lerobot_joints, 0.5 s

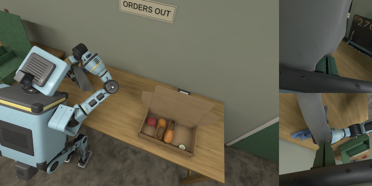R joints 131 35 -50 103 108 -98 -162, 461 -96 347, 15 52 -84, -88 47 13, 2. L joints 97 10 -66 64 138 -95 -86, 450 -53 88, -77 -61 -20, -62 78 1, 2. Torso joints 320. Base. Camera -200 -740 1071, 60 11 -79, 26 -96 6
{"right_j1.pos": 131.3, "right_j2.pos": 34.5, "right_j3.pos": -50.4, "right_j4.pos": 103.2, "right_j5.pos": 108.5, "right_j6.pos": -97.8, "right_j7.pos": -161.9, "right_grip.pos": 2, "left_j1.pos": 97.3, "left_j2.pos": 10.0, "left_j3.pos": -66.2, "left_j4.pos": 64.4, "left_j5.pos": 137.9, "left_j6.pos": -95.0, "left_j7.pos": -85.6, "left_grip.pos": 2, "t1.pos": 319.9, "forward.pos": 0.0, "left.pos": 0.0, "turn_left.pos": 0.0}

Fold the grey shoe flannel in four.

{"right_j1.pos": 132.5, "right_j2.pos": 36.0, "right_j3.pos": -51.7, "right_j4.pos": 104.7, "right_j5.pos": 108.4, "right_j6.pos": -96.7, "right_j7.pos": -155.3, "right_grip.pos": 0, "left_j1.pos": 98.2, "left_j2.pos": 12.8, "left_j3.pos": -66.1, "left_j4.pos": 68.7, "left_j5.pos": 136.8, "left_j6.pos": -92.7, "left_j7.pos": -82.6, "left_grip.pos": 0, "t1.pos": 320.0, "forward.pos": -0.1, "left.pos": -0.1, "turn_left.pos": 0.0}
